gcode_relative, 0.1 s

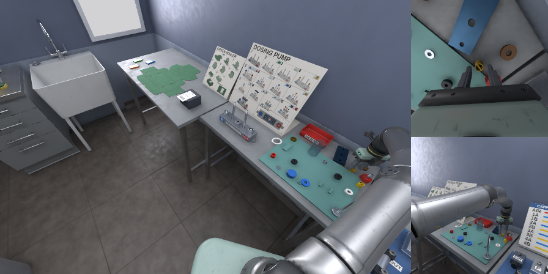R 613 -437 31, 0 0 -100, 19 -98 0, 36. Base. Camera 9 169 728, 65 17 -74, 25 -97 0

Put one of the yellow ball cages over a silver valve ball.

G91 G1 X0.8 Y-0.2 Z-3.6
